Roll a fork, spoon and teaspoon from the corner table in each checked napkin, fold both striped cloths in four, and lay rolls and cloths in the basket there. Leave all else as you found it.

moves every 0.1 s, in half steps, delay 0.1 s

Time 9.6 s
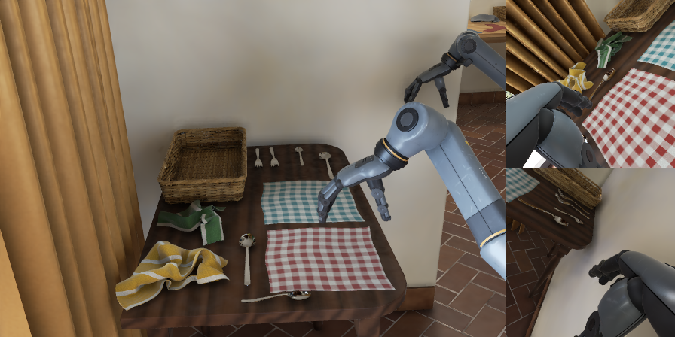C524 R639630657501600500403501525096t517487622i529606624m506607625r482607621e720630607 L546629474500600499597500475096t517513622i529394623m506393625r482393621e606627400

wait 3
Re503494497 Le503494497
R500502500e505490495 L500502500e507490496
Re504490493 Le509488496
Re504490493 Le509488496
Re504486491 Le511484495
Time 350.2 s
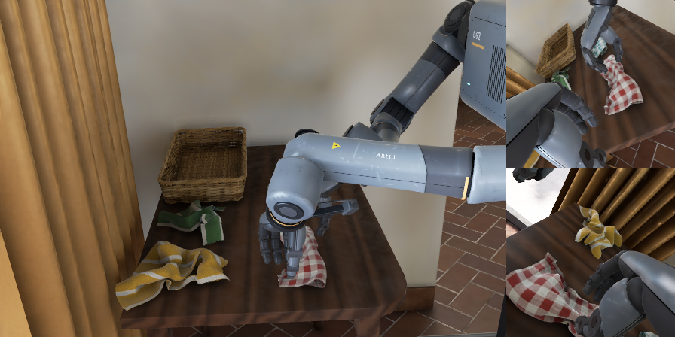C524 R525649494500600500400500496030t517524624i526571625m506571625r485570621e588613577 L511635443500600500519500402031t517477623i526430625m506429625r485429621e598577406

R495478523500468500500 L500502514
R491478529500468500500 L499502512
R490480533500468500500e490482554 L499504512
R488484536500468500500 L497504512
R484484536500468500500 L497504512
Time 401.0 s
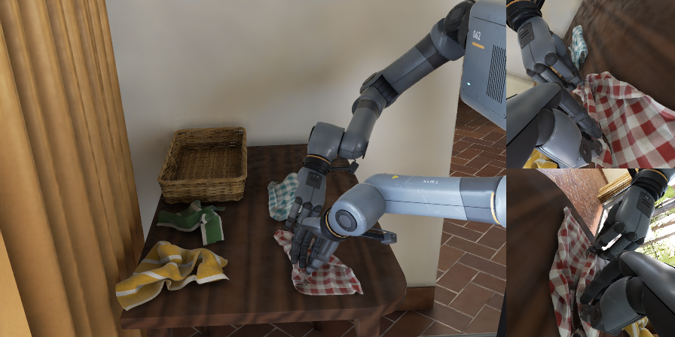C524 R522656508462593500488495401011t517533623i525561625m506560625r486561621e587603607 L523658474462593499515505401011t517469623i525441625m506441624r486439621e611583403

Rt500493500i501506499m500507500r499506500 Li501492499m500493500r499494500
Rt500499500i500501500m500503500 Lt500501500i500498500
hold
hold
hold
hold
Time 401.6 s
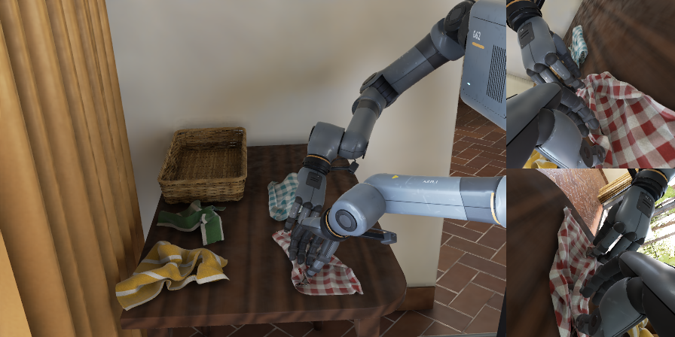C524 R522656508462593500488495401023t517527624i525566625m506566624r486567621e587603607 L523658474462593499515505401022t517473623i525433625m506434624r486433621e611583403

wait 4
R502488500t500496500i500503500m500503500r500503500 L500494502t500504500i500496500m500496500r500496500
R506476499500500498500t500491500i501509500m500509500r499509500 L500490500500500498500m500495500
R506470499500500496500t500487500i501513500m500513500r499511500 L500486500
R504472502500500496500r499510500 L502486500
R502474504 L502486500500500498500
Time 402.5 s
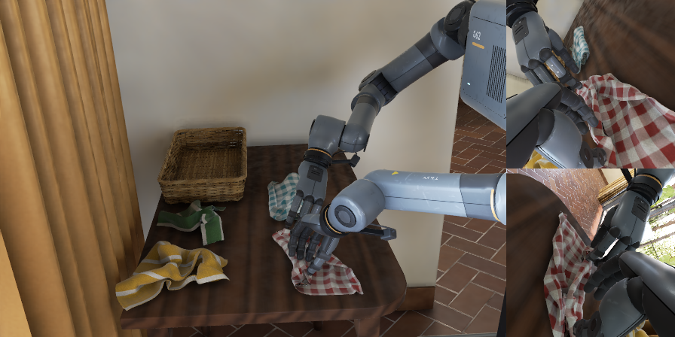C524 R523651508464593499488495401043t517517624i526577625m506577625r485576621e586602608 L523655474463593499515505401030t517476623i526430625m506429624r485429621e610582403

R500476504500502496500 L502486500
R499476508497512490500 L502486500
R496474517496522486500 L502486498500500498500
R493474527494526485500 L502486500
R490476533492526487500 L502484500502500498500
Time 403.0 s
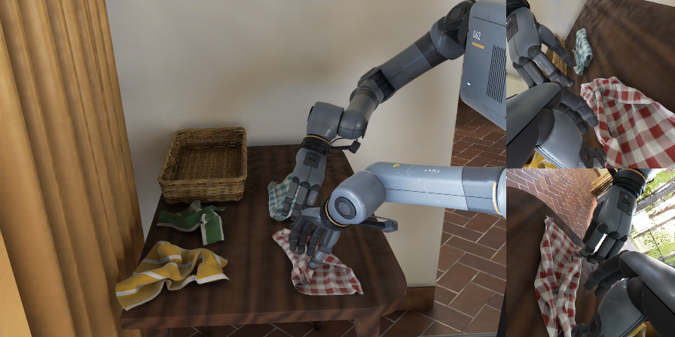C524 R522644512473596501474494404050t517514624i527580625m506580625r484580621e586600611 L524651474465594499515504401030t517476623i526430625m506429624r485429621e610580401

R488478536494526487500 L504484500502502496500
R488480534494526485500 L504484498499502494500
R485488530494526487500 L505482491499504490500
R485494524495526489500 L507478487499506488500e489472495
R486498518497528490500 L508476485498506486500
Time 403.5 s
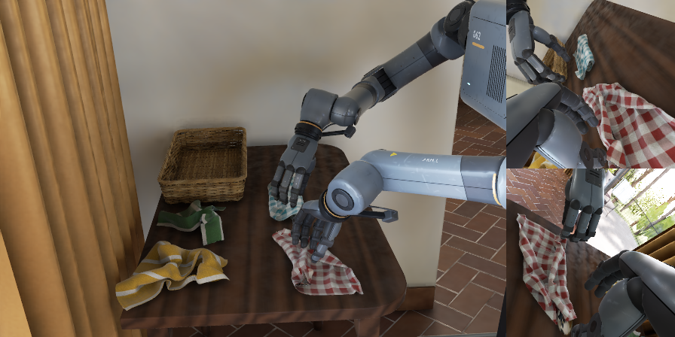C524 R519640520485599500452493412050t517514624i527580625m506580625r484580621e588600614 L525647473470596500513503401031t517476623i526430625m506429624r485429621e610577401

R487500514497530492500 L512476482498506484500
R487500514497530494500 L516480480498506484500
R487500512499530494500 L520484480498508486500
R487502512499530494500 L520490482498508486500
R487502512497528494500 L522494481498506486500
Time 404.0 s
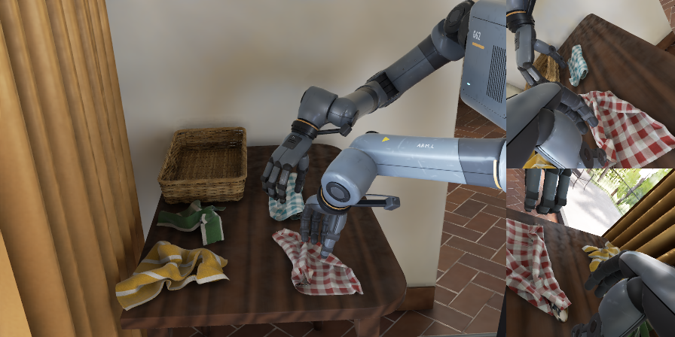C524 R516640524492600501429495430050t517514624i527580625m506580625r484580621e590603612 L530642468483599500506501400031t517476623i526430625m506429624r485429621e609571399

R487502510497528494500 L526498483500506484500
R485502508499530494500 L532500482500508484500
R487504506499530494500 L536500482500508486500
R487504506497528494500 L534500484498506486500
R492502503500516496500 L523500489
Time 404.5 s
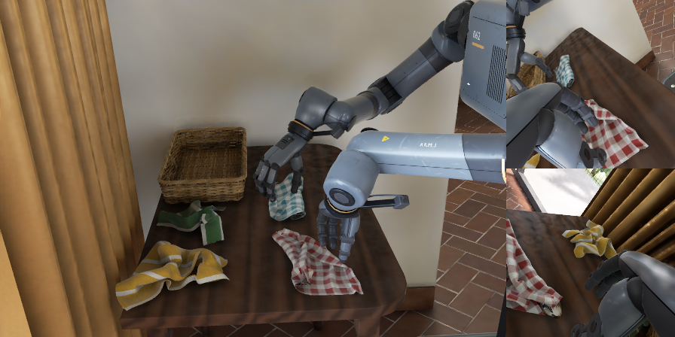C524 R512641526499600500412499452050t517514624i527580625m506580625r484580621e591607607 L539641463497600500499500400031t517476623i526430625m506429624r485429621e610568398

hold
R500500500500500500500
hold
R502500500500498500500t500505500i500497500m500497500r500497500 L500500502500498498500
R505500495500488502500t500507500i500495500m500495500r500495500 L502500504502488500500
R509500491500476502500i500495500m500495500r500495500e494486515 L502502504502476500500
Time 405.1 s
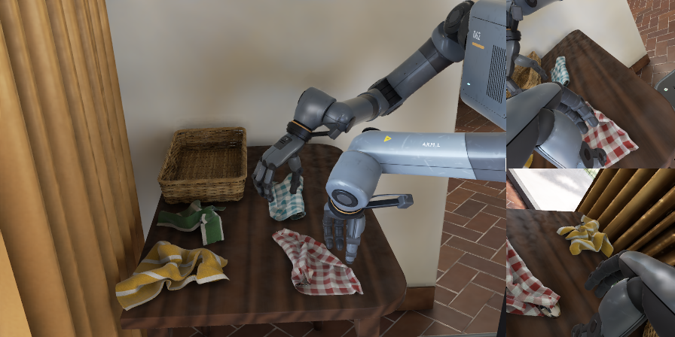C524 R512641526500600500411500455046t517516624i526578625m506578625r485579621e590607606 L541641462500600499500499400031t517476623i526430625m506429624r485429621e612567398

R511498489500470502500t500504500i499495500m500495500r500495500 L505500505500470500500
R513498488500470502500t500503500i500495500m500495500r500495500 L505500507500468500500
R513500488500470502500t500504500m500499500 L505502505500468500500
R513500486500470502500t500501500m500498500 L505502505500468500500
R512500484500470502500t500504499i500497499 L505502505500470502500
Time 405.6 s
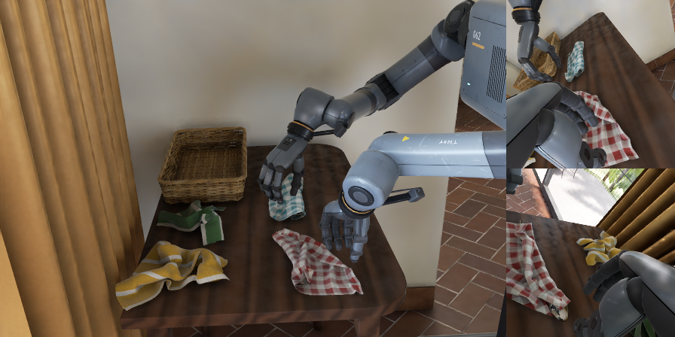C524 R515641523498600500427498432032t517523624i526571625m506572625r485571621e588603610 L542642464500600499529499404031t517476623i526430625m506429624r485429621e617563395

R513500486502470502500t500499500i500499500 L505504505500470502500
R515500486502470502500t500499500i500501500 L505502507500470500500
R514500484500470502500i500501500 L507502509500470500500
R514498482500472502500 L507504509502468500500
R514500482500472504500 L505504509502468500500
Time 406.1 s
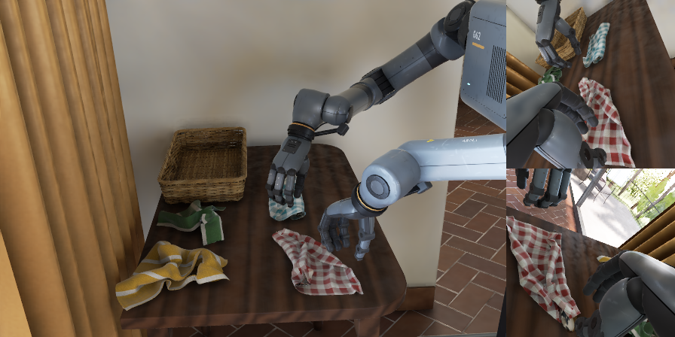C524 R518641519495600500447498415031t517523623i526570625m506571624r485571621e586600611 L543642466500600499553499415031t517476623i526430625m506429624r485429621e620562395

R516502480502470504500 L505504509500470500500
R518504478502470504500 L507504511500470500500e516518498
R519504474502470504500 L507504511500468500500e514522500
R521506471502470504500 L507506511500468500500
R521508469502470504500 L507506511500470500500
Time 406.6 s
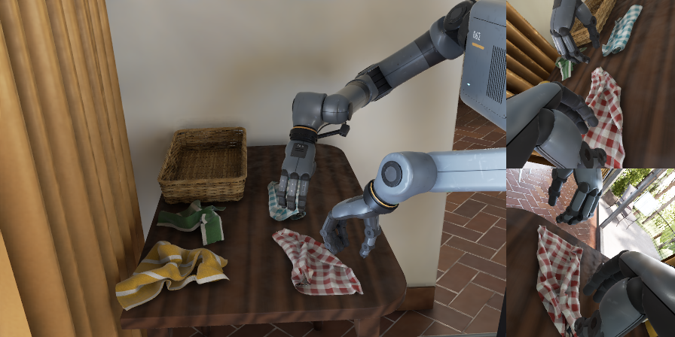C524 R523642513492600501473498404031t517523623i526570624m506571624r485571621e582597609 L544644468500600499576499435031t517476623i526430625m506429624r485429621e624566394

R521508471504472504500 L507508511500470500500
R519512476504472504500 L505510511500470500500
R516514478502470504500 L505510509500468500500
R512516482502470504500 L505512507500468502500
R507520489502474504500 L502516504500472502500
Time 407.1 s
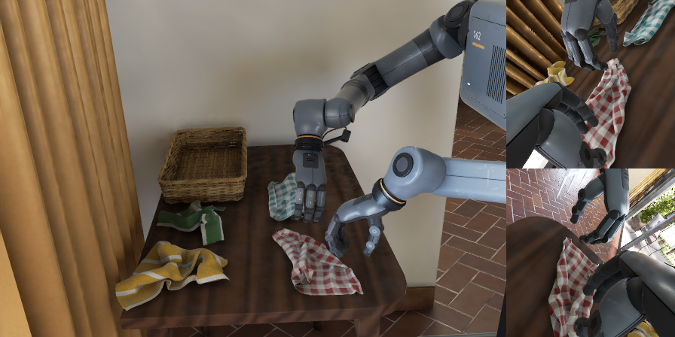C524 R528645505487599501504501400031t517523623i526570624m506571624r485571621e578595603 L546646471500600500593500463031t517476623i526430625m506429624r485429621e629581397

R504536496502482502500 L500532502500480500500
R502546498500492500500 L502546502500490500500
R500532500500498500500 L502532502
L502512502
L500500500498500500500
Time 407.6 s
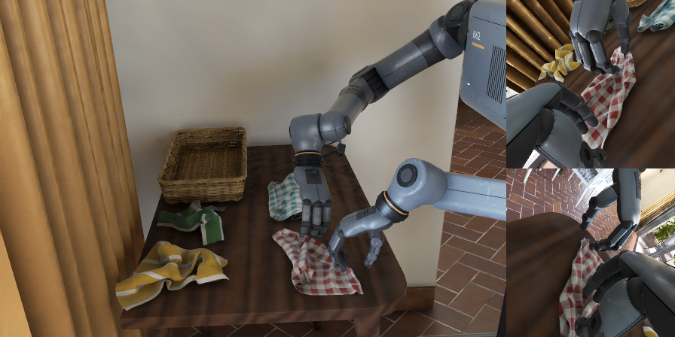C524 R529653504486599500515502401031t517523623i526570624m506571624r485571621e578597601 L547654471500600500597500476031t517476623i526430625m506429624r485429621e631589400

R500500500
hold
R500502500498502500500 L500502500
R500508500493510505500 L500510500
R500514500489518509500 L498520500
